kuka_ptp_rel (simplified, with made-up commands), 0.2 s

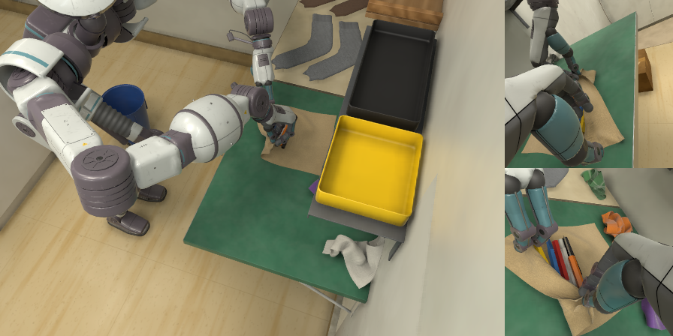R joints 143 36 -111 111 79 -48 39, 719 9 860, -7 -5 -100, 74 67 -8, 0, tips 18 51 153, 30 61 154, 4 59 154. L joints 125 69 -93 127 88 -43 -3, 627 158 857, 9 -10 -99, -49 86 -13, 56, tips 21 -20 153, 30 -96 155, 6 -96 155. Torso joints 285. Base. Camera 931 -805 1918, -19 53 -83, 95 32 -1

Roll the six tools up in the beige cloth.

L: PTP_REL {A1 -0.02, A2 -1.62, A3 0.14, A4 -3.04, A5 7.37, A6 -2.62, A7 -10.01}
L: GRIP(58.4)
L: SET_index({index_x 0.0, index_y -1.0, index_z 0.0})
L: SET_middle({middle_x 0.0, middle_y -1.0, middle_z 0.0})
